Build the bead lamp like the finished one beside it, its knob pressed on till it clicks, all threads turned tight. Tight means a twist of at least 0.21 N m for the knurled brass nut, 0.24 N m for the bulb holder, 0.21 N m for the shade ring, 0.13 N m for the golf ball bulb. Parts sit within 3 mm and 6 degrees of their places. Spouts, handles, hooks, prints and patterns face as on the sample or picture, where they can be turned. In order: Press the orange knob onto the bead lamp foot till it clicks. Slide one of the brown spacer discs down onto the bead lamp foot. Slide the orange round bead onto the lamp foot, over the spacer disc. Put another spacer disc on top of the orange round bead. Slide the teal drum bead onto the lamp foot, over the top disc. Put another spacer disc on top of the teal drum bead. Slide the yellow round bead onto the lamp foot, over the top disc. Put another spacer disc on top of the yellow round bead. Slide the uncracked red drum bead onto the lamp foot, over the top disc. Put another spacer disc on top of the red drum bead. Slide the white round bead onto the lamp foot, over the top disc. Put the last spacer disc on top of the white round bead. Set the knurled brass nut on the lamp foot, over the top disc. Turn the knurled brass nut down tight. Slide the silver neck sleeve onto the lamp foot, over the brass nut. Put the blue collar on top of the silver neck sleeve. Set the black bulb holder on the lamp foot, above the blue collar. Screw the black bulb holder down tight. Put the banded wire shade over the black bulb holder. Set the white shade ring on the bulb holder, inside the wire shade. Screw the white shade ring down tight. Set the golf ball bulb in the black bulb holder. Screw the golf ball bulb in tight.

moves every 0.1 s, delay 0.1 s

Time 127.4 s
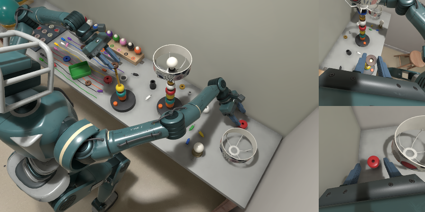C558 R590743386563571469456500410066e508686347 L452686415561571465450500413031e355668469

L500507500
L500505500
hold
hold
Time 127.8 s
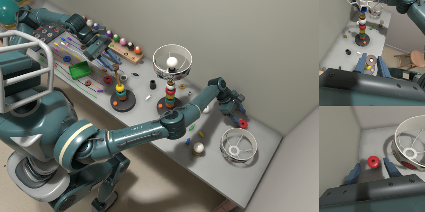C558 R590743386563571469456500410066e508686347 L452688415562571465450501413031e355669469

hold
R505508497 L500509500e497500501
R509516494500500499500 L500520500
R511521493 L500532500
R510520494 L500539500
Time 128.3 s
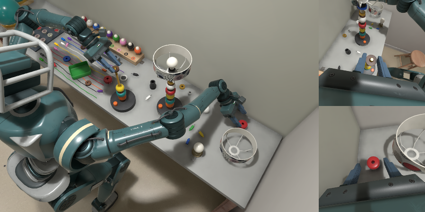C558 R592746385563571469455500410066e508688348 L452692415562571465450501413031e354670470

R507518496 L500543500
R504514498500500500472 L500542500
R502508499 L500535500
L500526500
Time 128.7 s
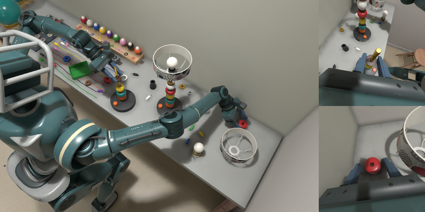C558 R595754383564571469455500410066e507694351 L452709415562571465450501413031e353678472

L500518500
L500513501500500500516
L500507500
hold
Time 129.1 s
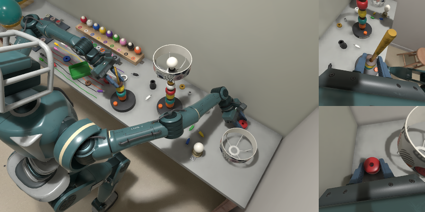C558 R595754383563571469455500410044e507694351 L452718415562571465450500413034e353682472

hold
hold
hold
R500488500 L491496506
R500475500500499500500 L481492511e475497503
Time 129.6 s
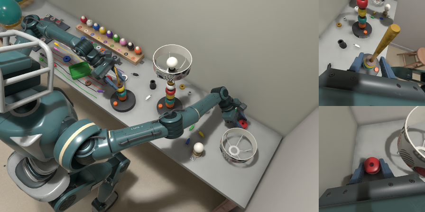C558 R595754383563571469455500410044e507694351 L452718415562571465450500413047e353683472

R495460500500495500500 L469487517e462495502
R490453500500491501500 L462487521500500500506
R486448498500488501500 L457495525
R484447499500486501500 L457506526
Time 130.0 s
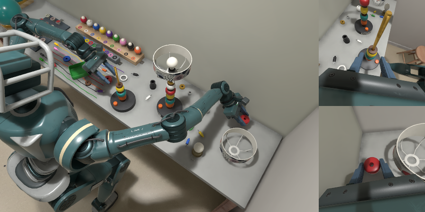C558 R593739383566571473462500408044e509684342 L441714422562571465451501413050e339682473

R483448499501485501500e498473459 L458517525
R482449499501485501500e496478463 L460523524
R480449499500485501500e494483466 L460526524
R478450500500485501500e494487470 L460527524
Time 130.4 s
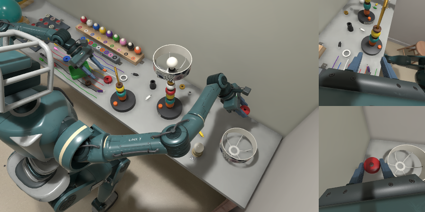C558 R586716383570571488482501402044e509673324 L423719432562570465451501413053e316688469

R475451500500485501500e494490473 L460526524
R472452500500486501500e493491476 L461526524
R469455501500487500500e493492479 L464527523500501500500
R467457503500488500500 L469527520
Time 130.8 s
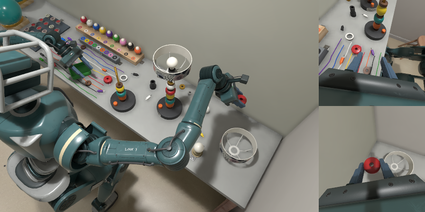C558 R576695382570571503503500400044e506668312 L406731443562570465451500413053e297692459

R464459503500488500500 L480525512
R461461503500489499500 L492521505
R459463503500490499500 L498512501
R457465504500491499500
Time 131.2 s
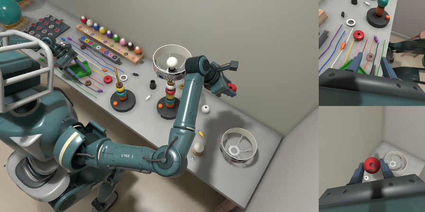C558 R561677383570570514520500402044e504666306 L397741448562570465450501413053e290693453

R455468505500492499500 L500500500
R453470506500493499500e493485499
R452473506500494499500e492483500
R451474506501495498500e493483502
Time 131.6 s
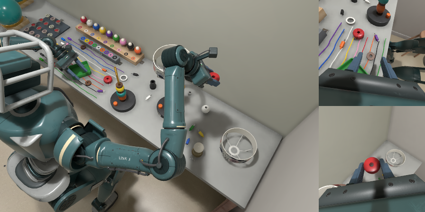C558 R542663384569569523532499405044e501661304 L397742448562570465450500413053e290694453

R451477506501495498500e493483504
R450479507501495499500e492481507
R448482509500496499500e491479510
R447485510500497499500e489477512
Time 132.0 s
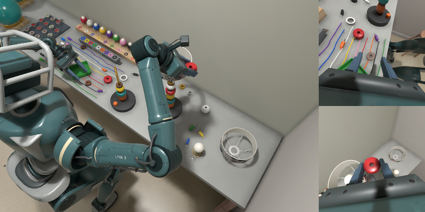C558 R521654386569566529539500408044e498654306 L397742448562570465450501413053e290694453

R447490511500498499500e488476514
R446493511501499499500e486475516
R447498513e484474520
R447503515e482474523
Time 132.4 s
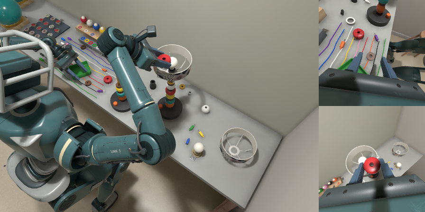C558 R498649391569565531542499409044e493643312 L397742448562570465450501413053e290694453

R448510517500502500500
R450515517500503500500
R452520518499504501500
R455525519499505502500
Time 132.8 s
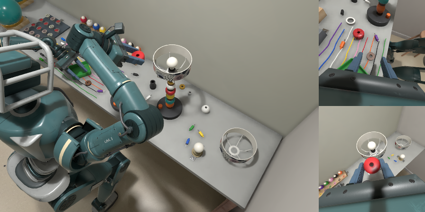C558 R476653397570564530540500408044e485633323 L397742448562570465450501413053e290694453

R458530520499506502500e473483538
R461532520500507502500
R463535520500508502500
R464536521500507503500
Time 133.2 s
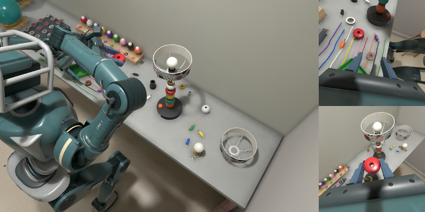C558 R458665405571566523532499405044e474626339 L397742448562570465450501413053e290694454

R466535520500507503500
R468533518500507503500
R475526514500505502500
R483517510500503501500
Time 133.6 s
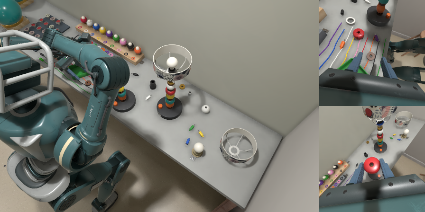C558 R443680412570569515521500402044e462625357 L397742448562570465450501413053e290694453

R492509505
R497503501
hold
hold
